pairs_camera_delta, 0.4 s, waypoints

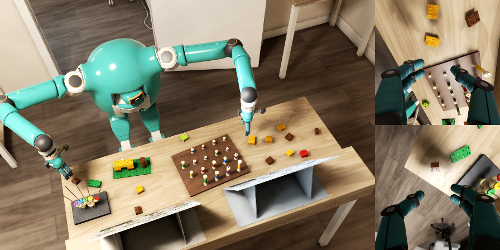R -573 217 1706, 6 61 79, 83 41 -37, 52, tips 0 -35 146, 12 34 146, -12 34 146. L 283 12 1803, 7 61 79, 1 79 -61, 52, tips 0 35 146, 12 -34 147, -12 -34 146. Base. Camera 2362, -6 -61 -79

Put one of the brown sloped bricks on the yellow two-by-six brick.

R: position x=+0 y=+0 z=+0 grip=+1 thumb thumb_x=+0 thumb_y=+0 thumb_z=+0 index index_x=+0 index_y=+0 index_z=+0 middle middle_x=+0 middle_y=+0 middle_z=+0 | L: position x=+0 y=+0 z=+0 rotation rx=+0.0 ry=+0.0 rz=+0.0 grip=+1 thumb thumb_x=+0 thumb_y=+0 thumb_z=+0 index index_x=+0 index_y=-1 index_z=+0 middle middle_x=+0 middle_y=+0 middle_z=+0 | base forward=+10 left=+7 turn_left=-3.0
